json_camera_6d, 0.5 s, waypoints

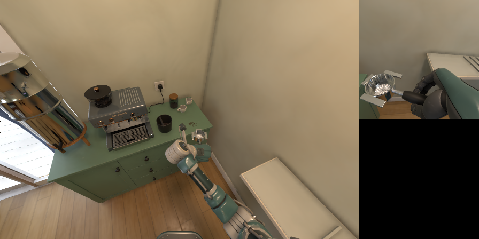R 112 158 684, 8 27 96, 100 -3 -8, 16, tips 14 28 124, 23 60 125, 6 58 125, -10 43 56, -22 41 51. Base. Head 0 47. Camera 1604, 0 -68 -73
{"arm": {"position": [0.112, 0.158, 0.684], "rotation": [-0.005, -0.963, 0.271, 0.997, -0.027, -0.076], "gripper": 0.016, "thumb": [0.014, 0.028, 0.124], "index": [0.023, 0.060, 0.125], "middle": [0.006, 0.058, 0.125], "ring": [-0.010, 0.043, 0.056], "little": [-0.022, 0.041, 0.051]}, "base": [0.000, 0.000, 0.000], "head": [0.002, 0.820]}

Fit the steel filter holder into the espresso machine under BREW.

{"arm": {"position": [0.112, 0.157, 0.683], "rotation": [-0.005, -0.964, 0.265, 0.997, -0.025, -0.075], "gripper": 0.001, "thumb": [0.017, 0.049, 0.118], "index": [0.021, 0.046, 0.120], "middle": [0.006, 0.054, 0.123], "ring": [-0.010, 0.043, 0.056], "little": [-0.021, 0.041, 0.051]}, "base": [0.043, 0.088, 0.253], "head": [0.002, 0.820]}
